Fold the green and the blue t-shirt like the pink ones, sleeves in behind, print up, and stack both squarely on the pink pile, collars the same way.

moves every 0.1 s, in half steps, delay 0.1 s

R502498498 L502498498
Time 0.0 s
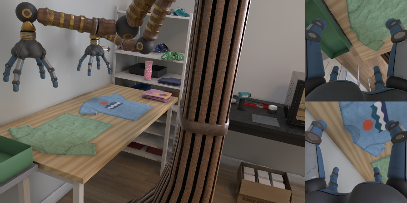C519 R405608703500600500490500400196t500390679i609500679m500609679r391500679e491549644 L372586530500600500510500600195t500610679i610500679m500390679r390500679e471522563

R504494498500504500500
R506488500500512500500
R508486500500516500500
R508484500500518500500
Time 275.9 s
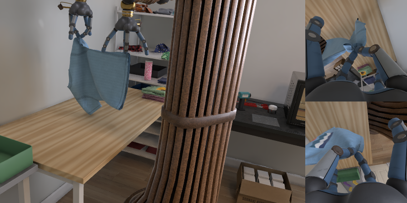C519 R465556608500600500516500401000t500488678i615500677m501506674r384500677e511476702 L399543632500600500402500518000t500511677i616500677m500493674r372500672e384476530

R491474452 L489488456500492500500
R491476456 L489488460500492500500
R493480460 L490490464498492500500
R494482464 L492490468498494500500
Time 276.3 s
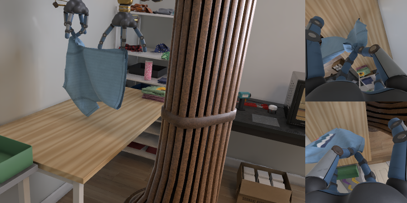C519 R462550597500600500516500401000t500488678i615500677m501506674r384500677e503474694 L395541622500600501401500512000t500511677i616500677m500493674r372500672e387475519

R498488480 L498494482
R502496494 L502496494
hold
hold
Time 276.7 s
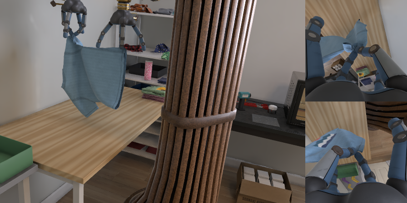C519 R461549593500600500516500401000t500488678i615500677m501506674r384500677e500473690 L394540619500600500401500510000t500511677i616500677m500493674r372500672e389474515

R504498500
hold
hold
hold
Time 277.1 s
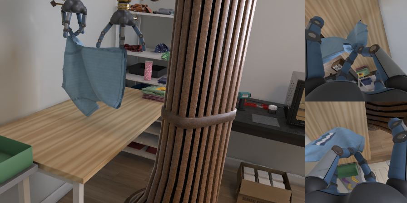C519 R461549594500600500516500401000t500488678i615500677m501506674r384500677e500474690 L394540619500600500401500510000t500511677i616500677m500493674r372500672e389474515

R504498498
hold
hold
hold
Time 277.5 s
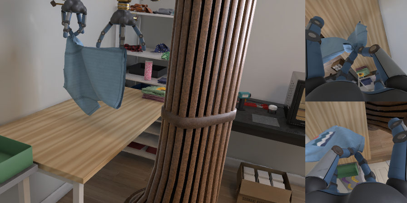C519 R461548593500600500516500401000t500488678i615500677m501506674r384500677e500474690 L394540619500600500401500510000t500511677i616500677m500493674r372500672e388474515

hold
hold
hold
hold
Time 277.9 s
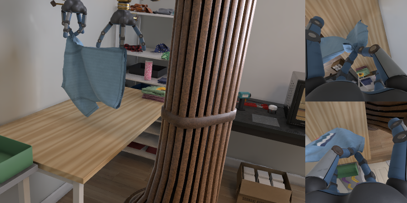C519 R461548593500600500516500401000t500488678i615500677m501506674r384500677e500474690 L394540619500600500401500510000t500511677i616500677m500493674r372500672e388474515

hold
hold
hold
hold
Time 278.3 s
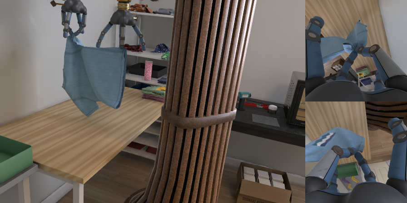C519 R461548593500600500516500401000t500488678i615500677m501506674r384500677e500474690 L394540619500600500401500510000t500511677i616500677m500493674r372500672e388474515

hold
hold
hold
hold
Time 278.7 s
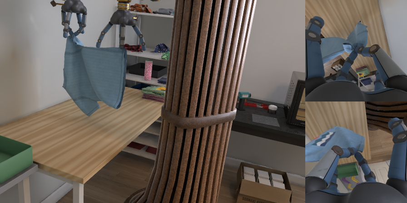C519 R461548593500600500516500401000t500488678i615500677m501506674r384500677e500474690 L394540619500600500401500510000t500511677i616500677m500493674r372500672e388474515

hold
hold
hold
hold
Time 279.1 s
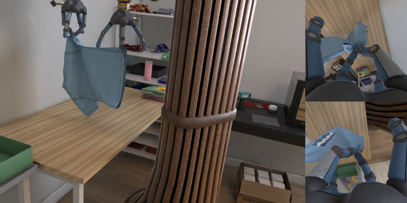C519 R461548593500600500516500401000t500488678i615500677m501506674r384500677e500474690 L394540619500600500401500510000t500511677i616500677m500493674r372500672e388474515

hold
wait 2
R508506510 L508504510
R512512520 L512512520
R514514528 L514514528
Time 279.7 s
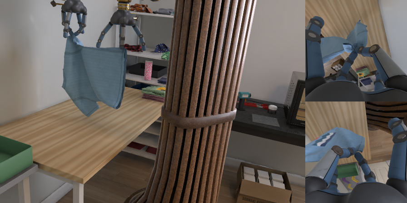C519 R461549594500600500516500401000t500488678i615500677m501506674r384500677e501474691 L394541619500600500401500510000t500511677i616500677m500493674r372500672e388475516

R514514530e520500524 L514514530e488504530
R516516532 L516514532e490508534
R516516534 L516514534e492516536
R518516536 L518516538e489516542
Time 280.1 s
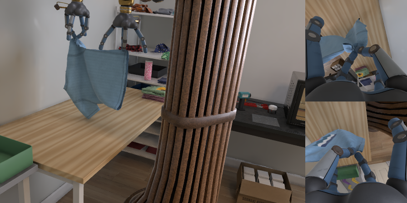C519 R464553601500600500516500401000t500488678i615500677m501506674r384500677e505475696 L397545626500600500401500510000t500511677i616500677m500493674r372500672e386476523

R517516540 L517516540e489514546
R519516546 L519516546e489514550
R521518550 L521516550
R521518552 L523518552
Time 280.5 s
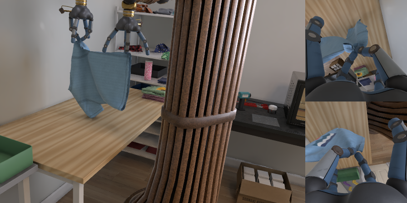C519 R467557610500600500516500401000t500488678i615500677m501506674r384500677e512476703 L400549636500600500400500510000t500511677i616500677m500493674r372500672e384480533

R521520552 L523518552
R521522552 L521518552
R523522552 L521522552
R521526552e546500533 L521526552
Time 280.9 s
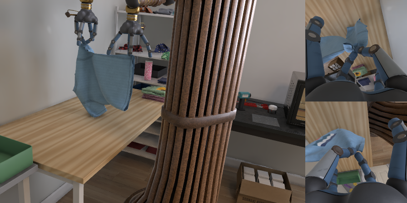C519 R471562622500600500516500401000t500488678i615500677m501506674r384500677e522477712 L404553648500600499401500510000t500511677i616500677m500493674r372500672e382483546

R521530552e546500531 L521528552
R519532552e546504529 L519530550
R519534550e544508525 L521534548
R519536546e542508523 L519536548
